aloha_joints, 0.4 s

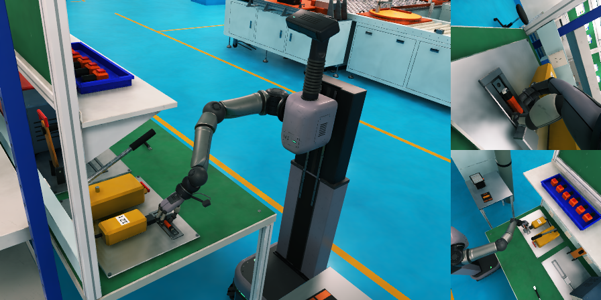R joints 91 17 59 69 52 52 -106, 651 -62 30, 8 -21 -97, 100 0 8, 25, tips 12 20 105, 20 58 105, 5 58 105, -8 34 55. Torso joints 767. Camera 1218 910 956, -56 -67 -49, -79 61 7
[1.583, 0.289, 1.037, 1.198, 0.905, 0.909, -1.844, 0.31, 0.012, 0.020, 0.105, 0.020, 0.058, 0.105, 0.005, 0.058, 0.105, -0.008, 0.034, 0.055, 0.767]

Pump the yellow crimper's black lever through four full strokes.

[1.717, 0.373, 1.068, 1.346, 0.965, 0.983, -1.882, 0.34, 0.013, 0.018, 0.105, 0.020, 0.059, 0.105, 0.005, 0.059, 0.105, -0.008, 0.034, 0.054, 0.767]
